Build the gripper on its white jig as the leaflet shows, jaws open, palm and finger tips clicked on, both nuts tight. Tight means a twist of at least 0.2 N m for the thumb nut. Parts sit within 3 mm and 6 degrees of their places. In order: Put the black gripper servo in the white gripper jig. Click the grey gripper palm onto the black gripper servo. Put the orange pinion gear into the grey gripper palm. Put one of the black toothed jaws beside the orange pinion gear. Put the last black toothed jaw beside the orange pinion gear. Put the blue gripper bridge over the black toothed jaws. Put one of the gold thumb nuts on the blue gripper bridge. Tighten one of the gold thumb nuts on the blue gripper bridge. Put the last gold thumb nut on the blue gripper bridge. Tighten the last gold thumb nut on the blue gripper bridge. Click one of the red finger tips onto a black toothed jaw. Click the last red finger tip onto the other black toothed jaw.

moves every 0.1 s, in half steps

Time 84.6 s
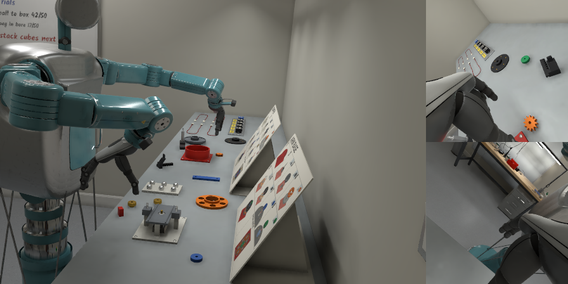C514 R440597501500600500401500511096t515481619i521613620m504613622e415539456 L511605718500600500483500401054t515502625i515411626m506456574e435545703

L500580500t500490500i500511500
L500560500t500489500i500510500
L500532500t500488500i500504500
Lt500499500
Lt500490499i501513498m500500499
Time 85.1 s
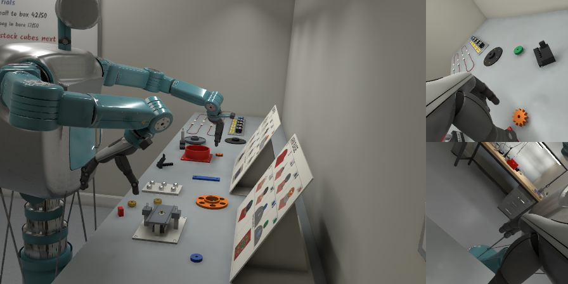C514 R440597501500600500401500511096t515481619i521613620m504613622e415539456 L511616718500600500483500401036t515489625i515420626m506456574e436550702

Lt499500500i500502500m500501500
Lt500497500
L502504501500498500500t500499500m500500501
L507522505500488500500
L512542507500480500500
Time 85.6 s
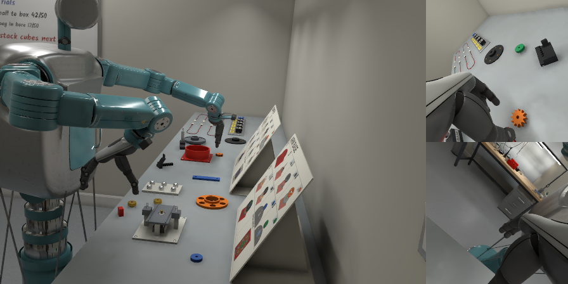C514 R440597501500600500401500511096t515481619i521613620m504613622e415539456 L512619718500600500489500401030t515485624i515422626m506457574e437551700

L515550505500480500500
L511548504501482498500e532520465
L506538502
R500500500 L502528501
L499516502502500501500
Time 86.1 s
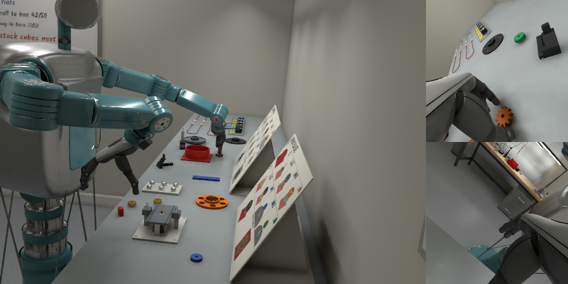C514 R440597501500600500401500511096t515481619i521613620m504613622e415538456 L514629719500600500499500400030t515484624i515422625m506456574e444556693

hold
L500502500
hold
Lt500497500i500503500
Lt500491500i500509500
Lt500488500i500512500
Lt500488500i500513500
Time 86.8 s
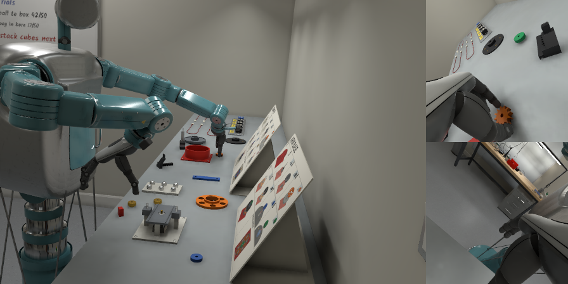C514 R440597500500600500401500511096t515481619i521613620m504613622e415538456 L514629719500600501499501400018t515476624i515430626m506456574e444557692

Lt500493500i500506500
Lt500497499i501506498m500500499
Lt501493498i502511497m500500497
Lt501489497i502514496
L501498498t501489497m500500497
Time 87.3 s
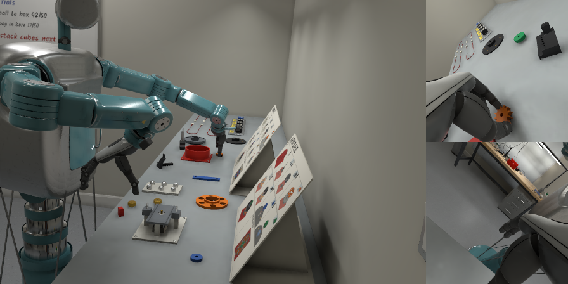C514 R440597501500600500401500511096t515481619i521613620m504613622e415538456 L514629719500600501499501400015t515474624i515433625m506456572e444557692

L501472498t501487497i501513497m500500497
L499438497500502500500m500500497
L495408483500510500500m500500497
L492396463500520500500
L485410431499534502500m500500497
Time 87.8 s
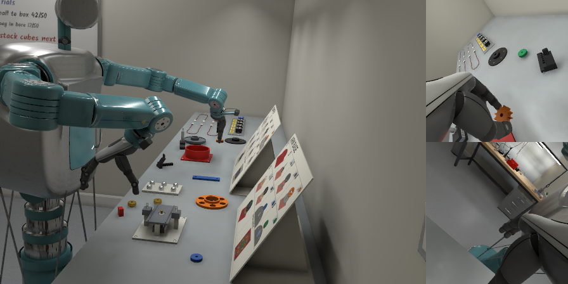C514 R440597501500600500401500511096t515481619i521613620m504613622e415538456 L513610714501600501489501401014t515474624i515433625m506456568e439549699

L478434403499544502500e462468533
L474464384499552502500m500500497e470480523
L473486375499556502500e480490514
L472498371497558501500m500499498
L470502370497558501500
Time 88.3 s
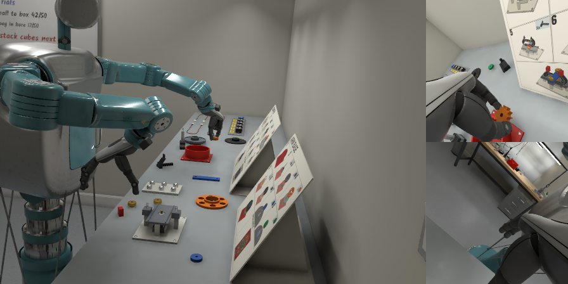C514 R440597501500600500401500511096t515481619i521613620m504613622e415538456 L506603682501600501443501418015t515474624i515433625m506456564e432545705

L471502368499558502500
L471502368499558502500
L473502369499556502500e525502484
L472502371497556501500e532500477
L472502371497558501500e536502471
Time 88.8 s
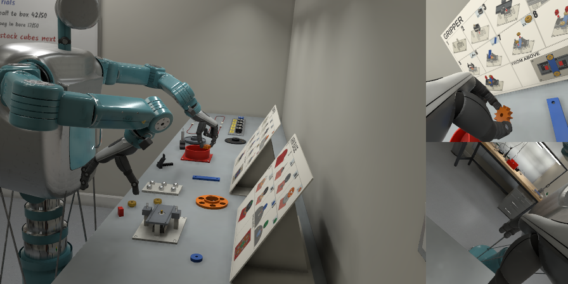C514 R440597501500600500401500511096t515481619i521613620m504613622e415539456 L498603648501600501409501458015t515474624i515433625m506455563e438546701

L472502373499558502500
L472500373499556502500
L472500373499556502500
L472500371498558499500e547506447
L472500371498558499500e547504440
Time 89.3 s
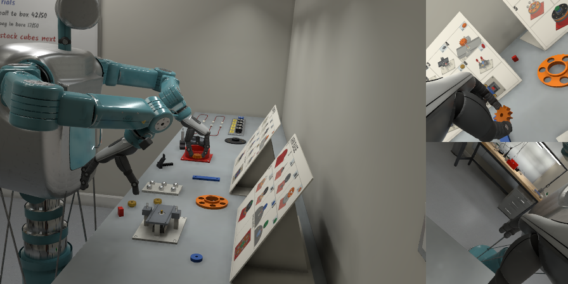C514 R440597501500600500401500511096t515481619i521613620m504613622e415539456 L490603613501600501400501510015t515474624i515433625m506455563e449548689

L472500373500556500500e547502434
L472502373499556502500
L472500373497556501500
L472500373497556501500
L472500373498558499500e533498414
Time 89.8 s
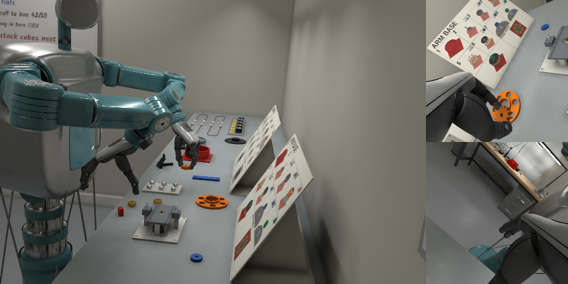C514 R440597501500600500401500511096t515481619i521613620m504613622e415539456 L482603579500600501419499558015t515474624i515433625m506455563e461550669

L472500373498558499500e529492408
L473500373500556500500
L473500373499556502500
L473500373497556501500
L473502375498554499500
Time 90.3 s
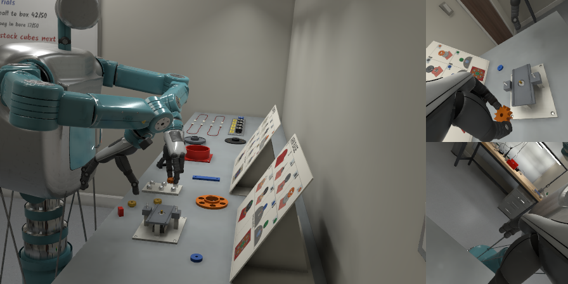C514 R440597501500600500401500511096t515481619i521613620m504613622e415539456 L475603545500600501459499591015t515474624i515433625m506455563e466549643

L476510385498548499500e493502395
L480518397498540499500e485510405
L487530425498526499500e479536429
L491542454497514501500e479548458
L496544482e486538480
